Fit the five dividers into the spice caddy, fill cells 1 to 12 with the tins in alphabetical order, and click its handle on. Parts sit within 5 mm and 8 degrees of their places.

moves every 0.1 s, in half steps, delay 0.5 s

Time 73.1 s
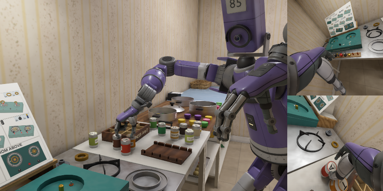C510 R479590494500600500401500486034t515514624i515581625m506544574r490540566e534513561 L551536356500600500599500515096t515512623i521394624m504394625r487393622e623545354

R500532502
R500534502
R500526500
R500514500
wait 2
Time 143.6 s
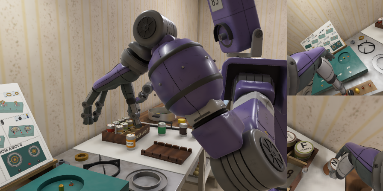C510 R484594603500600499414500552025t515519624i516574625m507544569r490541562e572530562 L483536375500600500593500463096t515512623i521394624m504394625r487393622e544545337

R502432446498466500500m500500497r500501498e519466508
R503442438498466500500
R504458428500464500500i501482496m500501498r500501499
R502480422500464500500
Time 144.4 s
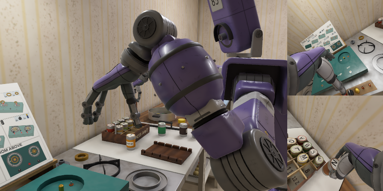C510 R485565585500600501400500505025t515519624i516574625m507544563r490542557e580518566 L483536375500600500593500463096t515512623i521394624m504394625r487393622e544545337

R500528496500490500500
hold
hold
R500500500
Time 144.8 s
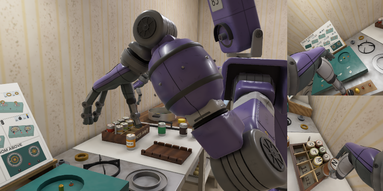C510 R485571573500600500401500483025t515519624i515573625m507545563r490542556e581522567 L483536375500600500593500463096t515512623i521394624m504394625r487393622e544545337

hold
hold
hold
R500518500
R498538500498500500500
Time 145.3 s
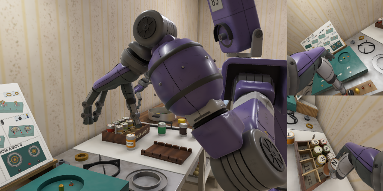C510 R485574572500600500402500479025t515519624i515573625m507545563r490542556e581524566 L483536375500600500593500463096t515512623i521394624m504394625r487393622e544545337

R498540500e494512498
R500534500
R500528500
R500528500
R500532500
R500538500
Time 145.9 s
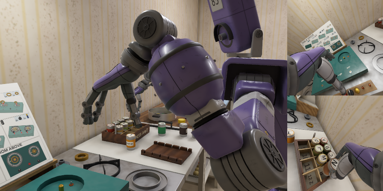C510 R485580572500600499402500479025t515519624i515573625m507545563r490542556e580526566 L483536375500600500593500463096t515512623i521394624m504394625r487393622e544545337

R500538500
R500530500
R500518500
hold
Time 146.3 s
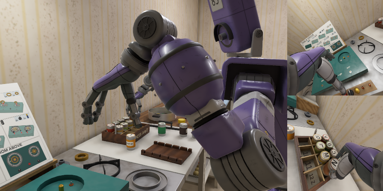C510 R485586572500600499402499479025t515519624i515573625m507545563r490542556e580529566 L483536375500600500593500463096t515512623i521394624m504394625r487393622e544545337

hold
R500502500t500513498i502486498
Rt500504499i501495499
R500500500t500499500i500501500
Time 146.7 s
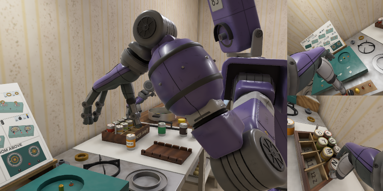C510 R485594572500600499402500479025t515519624i515573625m507545563r490542556e579532565 L483536375500600500593500463096t515512623i521394624m504394625r487393622e544545337

Rt500499500i500501500
Rt500498500i500502500
Rt500498500i500502500
Rt500495500i500506500m500499502r500499501
Rt500494500i500507500m500499506r500499505
Ri500505500m500498507r500499505
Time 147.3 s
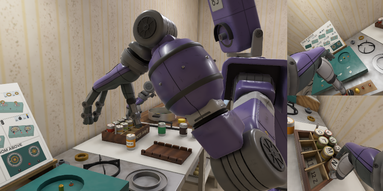C510 R485594572500600499402499479029t515517624i515576625m507545563r490542556e579532565 L483536375500600500593500463096t515512623i521394624m504394625r487393622e544545337

Rt500498500m500499507r500499506
Rm500500506r500499505
R500498500r500499504
R502492500
R504474498500502500500r500500501
R512458495500506498500r500500501
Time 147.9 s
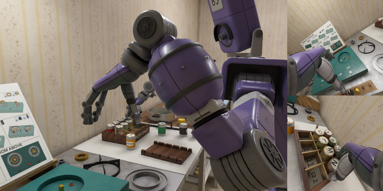C510 R485594572500600499402499479037t515511624i515583625m507543569r490541561e579532565 L483536375500600500593500463096t515512623i521394624m504394625r487393622e544545337

R539460487500516498500e550462524
R570470477500526500500e584460532
R587482469500530500500e600470528
R587490467500530500500e591484519
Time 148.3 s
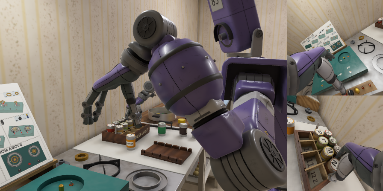C510 R485592572500600499402499479037t515511624i515583625m507543574r490540565e580531566 L483536375500600500593500463096t515512623i521394624m504394625r487393622e544545337

R589500465498530500500e589496513
R589506465498530500500e586500509
R585504468498530500500
R579514470498526498500
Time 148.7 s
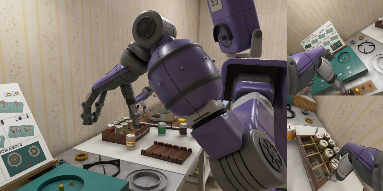C510 R496585569500600500400500493037t515511624i515583625m507543574r490540566e595524571 L483536375500600500593500463096t515512623i521394624m504394625r487393622e544545337

R558522478500520498500
R535532487500514498500
R515522493498508498500
R504508498
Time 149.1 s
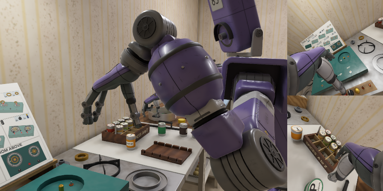C510 R515585562499600500401499516037t515511624i515583625m507543574r490540566e614523573 L483537375500600500593500463096t515512623i521394624m504394625r487393622e544545337

R500500500500500500500
R500500500
hold
hold
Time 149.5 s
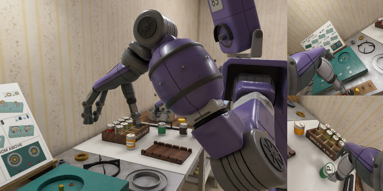C510 R526590557500600500405500530037t515511624i515583625m507543574r490540566e620525573 L483536375500600500593500463096t515512623i521394624m504394625r487393622e544545337

hold
R500516500
R500532500
R500534500
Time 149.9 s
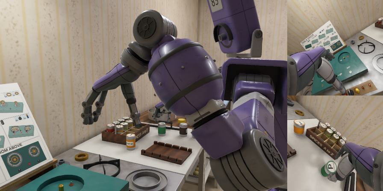C510 R527590557500600500405500530037t515511624i515583625m507543574r490540566e621525573 L483536375500600500593500463096t515512623i521394624m504394625r487393622e544545337

R500526500
R500514500
hold
hold
hold
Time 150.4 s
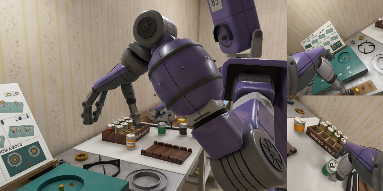C510 R527595557500600500405500530037t515511624i515583625m507543574r490540566e619527573 L483536375500600500593500463096t515512623i521394624m504394625r487393622e544545337

Rt500506500i500494500
Rt500510500i500490500
Rt500505500i501496500r500500499
Rt500500501i500499500r500501500
Rt500501500i500496500
Rt501508499i501488498m500500498r500500498
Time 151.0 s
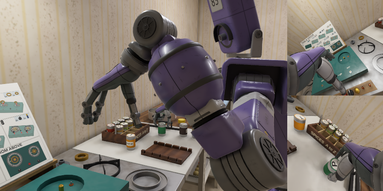C510 R527597557500600500405500530037t515511624i515583625m507543574r490540566e619527573 L483536375500600500593500463096t515512623i521394624m504394625r487393622e544545337

Rt501516497i502482497m500500497r500500497
Rt501517497i502483496m500500497
R492486495500496500500t501519496i502483496m500500497r500500497
R477462486500488500500i502483496m500500497r500500497
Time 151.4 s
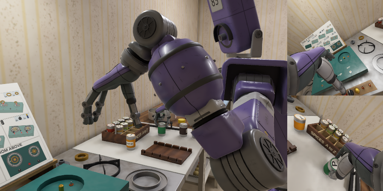C510 R527597557500600500405500530029t515516625i515577625m507543574r490541566e619527573 L483536375500600500593500463096t515512623i521394624m504394625r487393622e544545337

R456446475500478500500m500500497
R431442461500470500500t501518497m500500497r500500497
R417448454500466500500e422474498
R414452449500464500500m500500497r500501497
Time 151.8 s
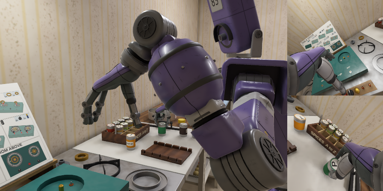C510 R526597557500600500405500530025t515518624i515573625m507544571r490541563e619527573 L483536375500600500593500463096t515512623i521394624m504394625r487393622e544545337

R410456447500462500500
R412462449500462500500
R413464451500464502500m500501498r500501499
R412468449500466502500
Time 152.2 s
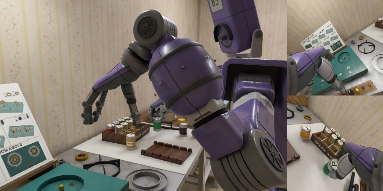C510 R515586551500600500401500512025t515518624i515573625m507544567r490541559e607523573 L483536375500600500593500463096t515512623i521394624m504394625r487393622e544545337

R423482454500470500500e419492464
R442500466500476500500
R463508479500484502500
R486508493
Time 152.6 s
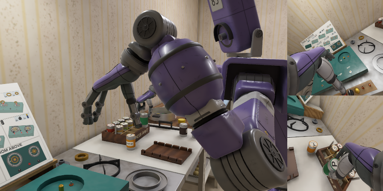C510 R495576539500600500401500483025t515518624i515573625m507544564r490542557e586519568 L483536375500600500593500463096t515512623i521394624m504394625r487393622e544545337

hold
hold
hold
R500500500
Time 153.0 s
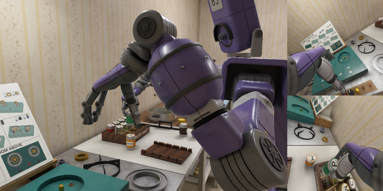C510 R480574530501600500407501463025t515518624i515573625m507545563r490543556e572520562 L483536375500600500593500463096t515512623i521394624m504394625r487393622e544545337

hold
hold
R498520500
R496540502
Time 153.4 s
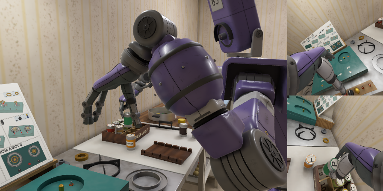C510 R479574530500600500407500462025t515518624i515573625m507545563r490543556e572520562 L483536375500600500593500463096t515512623i521394624m504394625r487393622e544545337

R496542502
R498534500
R500528500502500500500
R502528500
R500532500
R500538500
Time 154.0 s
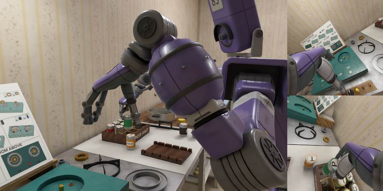C510 R479580530500600499407500462025t515518624i515573625m507545563r490543556e571523561 L483536375500600500593500463096t515512623i521394624m504394625r487393622e544545337

R500538500
R500534500e492510495
R500520500
R500504500
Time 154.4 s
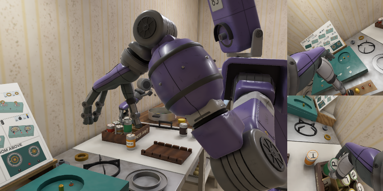C510 R479586530500600500407500462025t515518624i515573625m507545563r490543556e571526561 L483536375500600500593500463096t515512623i521394624m504394625r487393622e544545337

hold
hold
Rt501514498i501487498
Rt500505499i500496499
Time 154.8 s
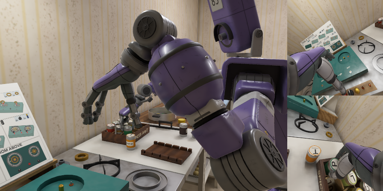C510 R479594530500600500407500462025t515518624i515573625m507545563r490543556e570529560 L483536375500600500593500463096t515512623i521394624m504394625r487393622e544545337

Rt500499500i500501500
Rt500499500
Rt500498500i500501500
Rt500498500i500502500
Rt500495500i500506500m500500502r500499501
Rt500494500i500508500m500499506r500499505
Rt500496500i500506500r500499505
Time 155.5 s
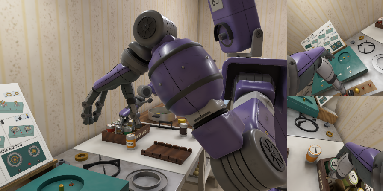C510 R479594530500600500407500462029t515516624i515575625m507545563r490543556e570529560 L483536375500600500593500463096t515512623i521394624m504394625r487393622e544545337

Rm500500506r500499506
Rm500500506r500499505
R500496500
R500490500
R506472500r500500501
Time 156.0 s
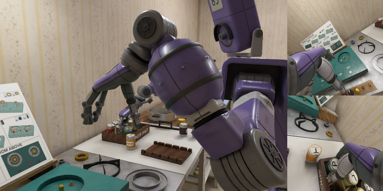C510 R479594530500600500407500462037t515511624i515582625m507544568r490541560e570529560 L483536375500600500593500463096t515512623i521394624m504394625r487393622e544545337

R518456503500498500500
R550458508
R579468514498496500500
R597480519498494498500e587484539
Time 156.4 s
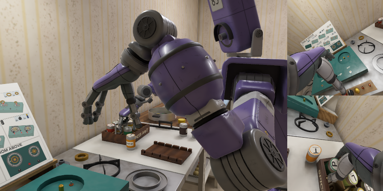C510 R479593530500600500407500462038t515510624i515583625m507544574r490540565e570528560 L483536375500600500593500463096t515512623i521394624m504394625r487393622e544545337

R599488520500494498500
R601494518500494500500
R601496516500494500500
R605498518500494498500
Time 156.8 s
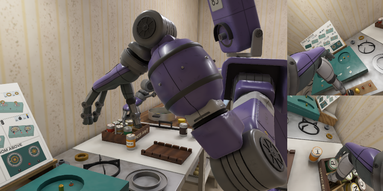C510 R489585532500600500408500461038t515510624i515583625m507544574r490540566e580524566 L483536375500600500593500463096t515512623i521394624m504394625r487393622e544545337

R603500518498494498500
R605502520498494498500
R603502520500494498500
R603504518500494498500
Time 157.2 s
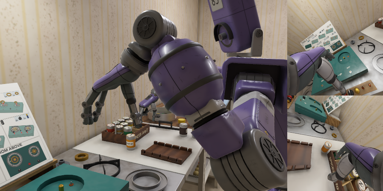C510 R511583536499600500410500457038t515510624i515583625m507544574r490540566e602523572 L483536375500600500593500463096t515512623i521394624m504394625r487393622e544545337

R601506518
R603508520498496500500e607508464
R603510520498494500500e606512456
R601512518500494498500e596512449
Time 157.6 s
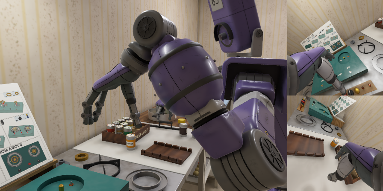C510 R534583540500600500412500453038t515510624i515583625m507544574r490540566e625525572 L483536375500600500593500463096t515512623i521394624m504394625r487393622e544545337

R593514517500494498500e584508446
R577526514e564508453
R553530510500496500500e539504467
R526518506
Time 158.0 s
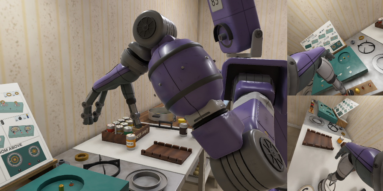C510 R556584544499600500414499450038t515510624i515583625m507544574r490540566e649526564 L483537375500600500593500463096t515512623i521394624m504394625r487393622e543545337

R508508503500500498500
hold
hold
hold
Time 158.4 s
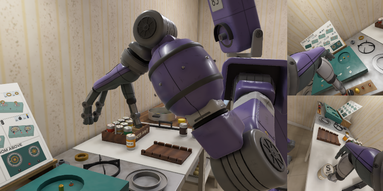C510 R573589547499600500415499447038t515510624i515583625m507544574r490540566e664528554 L483536375500600500593500463096t515512623i521394624m504394625r487393622e544545337

hold
hold
R500516500
R498530500
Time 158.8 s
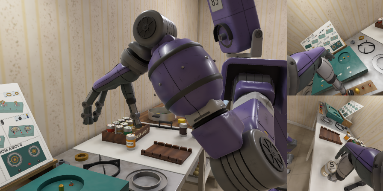C510 R574590547500600500415500447038t515510624i515583625m507544574r490540566e664528553 L483536375500600500593500463096t515512623i521394624m504394625r487393622e544545337

R498532500
R500524500
R502514500
hold
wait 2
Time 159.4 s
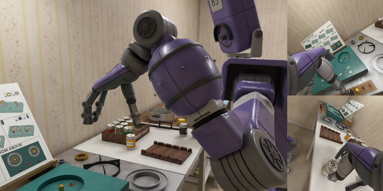C510 R574594547500600500415500447038t515510624i515583625m507544574r490540566e663527555 L483536375500600500593500463096t515512623i521394624m504394625r487393622e544545337

Rt500505500i500494500
Rt500511500i500489500
Rt501504500i501496500
Rt500499500i500499500
